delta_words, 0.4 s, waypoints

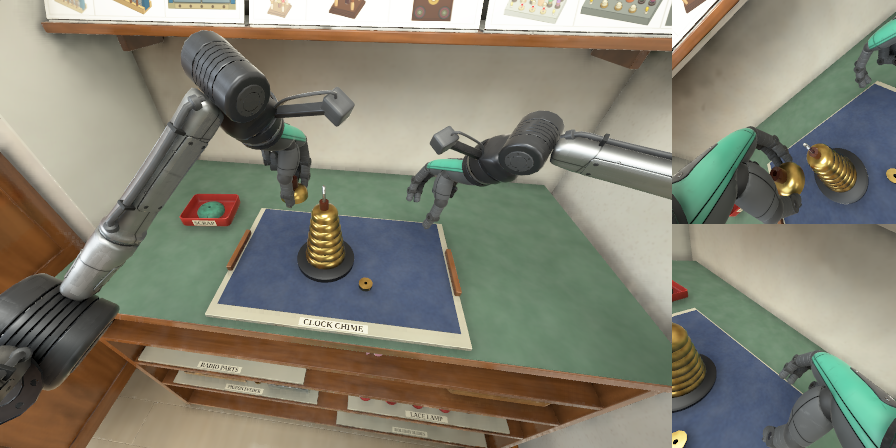R 172 331 408, -24 97 -2, -9 0 100, 65, tips 15 7 125, 24 87 125, 6 87 125, -10 40 66, -21 39 59. L -68 260 371, 0 100 1, -16 1 -99, 39, tips 15 -17 124, 24 -70 126, 6 -72 124, -10 -42 56, -22 -42 50. Base. Camera 484, 0 68 74, 100 -1 0

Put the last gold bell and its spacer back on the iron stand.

R right 36 down 8 near 3 tipnear 1 cw 3 tipleft 2 close 1t500500500i500500500m500500500r500500499l500500499 L right 19 up 16 away 30 cw 3 close 15t503471493i497518495m500510497r500500500l501500501 B500500500
